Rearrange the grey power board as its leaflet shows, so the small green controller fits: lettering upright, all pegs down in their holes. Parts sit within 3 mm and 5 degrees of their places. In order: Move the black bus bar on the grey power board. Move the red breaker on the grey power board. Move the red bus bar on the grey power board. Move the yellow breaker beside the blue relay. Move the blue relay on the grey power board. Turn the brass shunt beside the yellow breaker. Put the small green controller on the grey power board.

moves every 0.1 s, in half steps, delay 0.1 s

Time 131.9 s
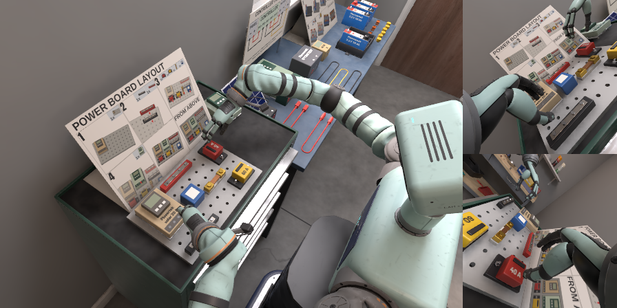C552 R506678412477596485437474427055t513507605i518574606m503575605e600660444 L497680340499596529571521433038t513485604i518435605m504435605e503656238

R499524503488478496500t500497500 L521522508498484473500t502477494i500514497m500507498
R501520502492486498500 L516522507497484476500t500496500i500504500m500502500
R502516499496492498500 L513520506499486479500t499507501i500496500m500499500
R502508499 L511520503499490487500i500493501m500497501
R502502499500500500500 L507518500498496492500
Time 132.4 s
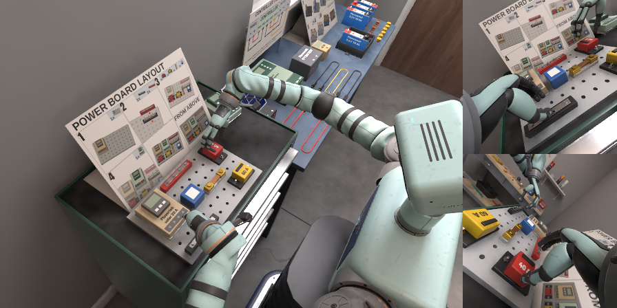C552 R506684412484595474448469420061t513502605i518576605m503576605e594665440 L501687342517594529583502444027t513479604i518440605m504438605e500660243

L504508500500498496500
hold
R503496501
hold
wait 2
R504494500
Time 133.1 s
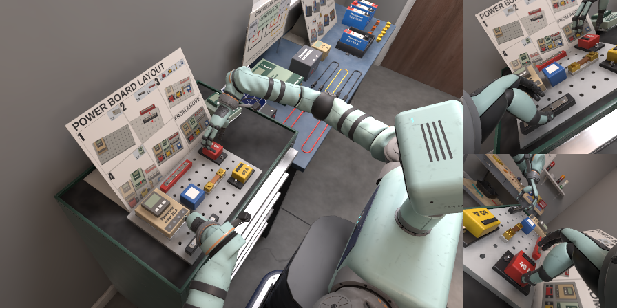C552 R506685412484595474448469420061t513502605i518576605m503576605e594665440 L502689342519594529584500446033t512484604i518438605m504437605e500661244

hold
hold
R503496498
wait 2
R502512499 L503510501
R499528498 L503522501499502503500
